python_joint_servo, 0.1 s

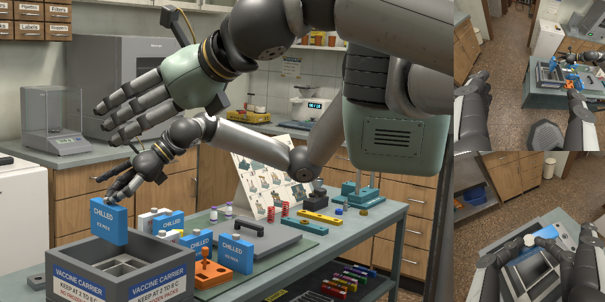R joints 26 20 -20 98 -54 -47 140, 666 -74 284, 63 43 -65, 59 -81 3, 15, tips 0 -17 144, 23 89 140, 0 16 146, -23 89 140. L joints 91 130 -68 142 -43 28 -166, 381 380 567, 73 -45 -52, -44 -89 14, 126, tips 0 76 145, 23 -74 147, 0 -74 147, -23 -74 147. Torso joints 919. Base. Camera 87 1114 678, 24 -95 -20, -97 -25 5
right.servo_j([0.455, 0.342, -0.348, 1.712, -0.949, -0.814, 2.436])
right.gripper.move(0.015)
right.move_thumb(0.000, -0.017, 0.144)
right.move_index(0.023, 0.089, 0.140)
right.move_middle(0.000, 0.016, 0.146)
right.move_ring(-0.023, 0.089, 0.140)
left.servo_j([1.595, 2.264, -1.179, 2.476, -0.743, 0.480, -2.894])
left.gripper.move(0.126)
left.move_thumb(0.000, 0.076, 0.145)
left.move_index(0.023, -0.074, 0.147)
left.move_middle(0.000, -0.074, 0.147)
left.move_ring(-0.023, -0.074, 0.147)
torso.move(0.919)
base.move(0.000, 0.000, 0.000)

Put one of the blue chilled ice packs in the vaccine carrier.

right.servo_j([0.493, 0.297, -0.404, 1.651, -0.935, -0.785, 2.382])
right.gripper.move(0.000)
right.move_thumb(0.000, 0.001, 0.136)
right.move_middle(0.000, -0.010, 0.133)
left.servo_j([1.596, 2.265, -1.179, 2.477, -0.743, 0.481, -2.894])
